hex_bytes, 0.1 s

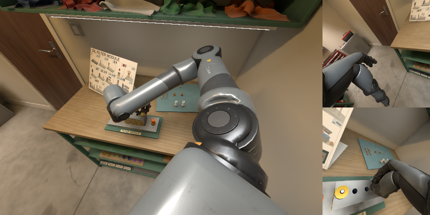R -105 503 416, 0 100 1, 75 -1 67, 5, tips 22 37 122, 24 53 122, 6 65 125, -14 43 57. L -547 369 48, 0 100 0, 74 0 -67, 96, tips 17 13 122, 29 -106 123, 6 -107 125, -18 -107 121. Base. Head -48 48. Camera 622, 0 75 67, 100 0 0

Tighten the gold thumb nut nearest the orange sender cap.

8007FD8098118087E1F028027EE7F680080E7FE80080F7F5800800800800800800800800800000800800800800800800800800800800800800800800800800800
